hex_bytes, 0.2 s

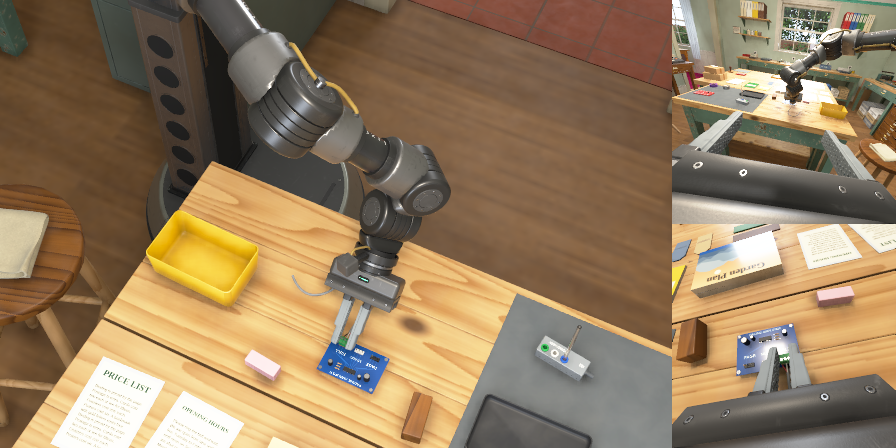R 20 1367 677, -33 68 -65, -90 -1 44, 14. L 280 1140 1251, -29 14 -95, -95 10 30, 110. Camera 2256, 0 84 55, 100 0 0

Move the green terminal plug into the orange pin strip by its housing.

8058007FC8037F4805FEF800800800800800800000
